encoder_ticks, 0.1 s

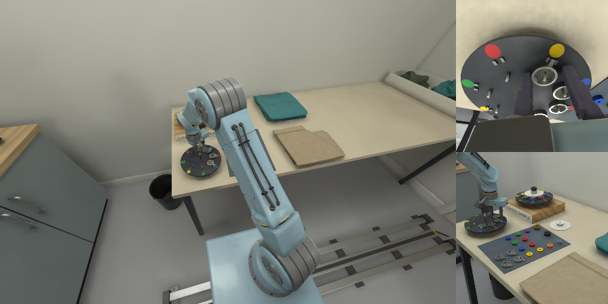R joints -22 42 -2 92 -13 53 -29, 583 196 51, 1 -1 -100, 58 -82 1, 37. Torso joints 452. Camera 17 167 638, 65 -15 -74, -23 -97 0
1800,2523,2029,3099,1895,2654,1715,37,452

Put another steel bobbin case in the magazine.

1800,2523,2029,3098,1895,2654,1715,45,452
